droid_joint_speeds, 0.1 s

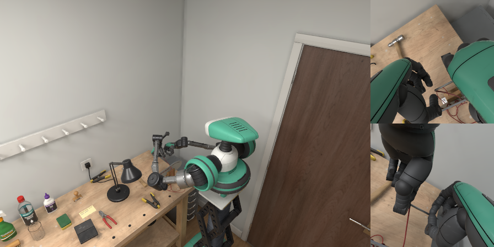R joints 40 19 -53 109 10 -83 61, 498 19 245, 18 18 -97, 98 -1 18, 0, tips 17 38 106, 19 51 108, 7 45 62, -10 43 56, -22 42 50. L joints 54 25 -47 90 53 -96 49, 493 71 244, -42 -18 -89, -91 3 42, 7, tips 17 -31 107, 18 -63 108, 7 -43 74, -10 -40 66, -21 -39 60. Torso joints 455. Base. Camera -566 968 1406, 58 -62 -52, -72 -70 3

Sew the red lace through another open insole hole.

[0.00, 0.00, 0.00, 0.00, 0.00, 0.00, 0.00, 1.00, 0.000, 0.000, 0.000, 0.000, 0.000, 0.000, 0.000, 0.000, 0.000, 0.000, 0.000, 0.000, 0.000, 0.000, 0.000, 0.01, -0.08, -0.02, -0.05, -0.02, 0.01, 0.03, 0.93, 0.000, 0.000, 0.000, 0.000, 0.000, 0.000, 0.000, 0.000, 0.000, 0.000, 0.000, 0.000, 0.000, 0.000, 0.000, 0.000, 0.000, 0.000, 0.00]
